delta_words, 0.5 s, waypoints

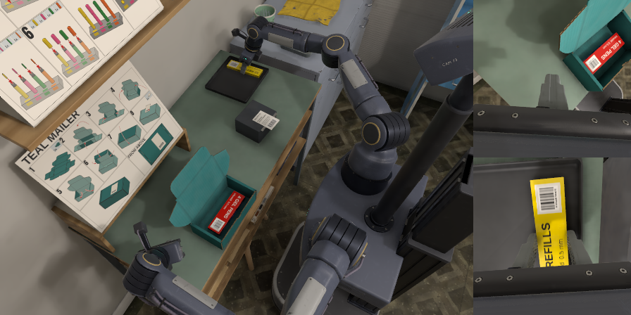R -3 1058 1187, -23 97 12, 46 0 89, 42. L -223 937 347, 3 81 59, 96 -19 21, 0. Base. Camera 1928, -3 83 56, 100 4 0

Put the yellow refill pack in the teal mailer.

R right 1 up 77 near 10 tipaway 0 close 7 L right 0 open 1 B500500500
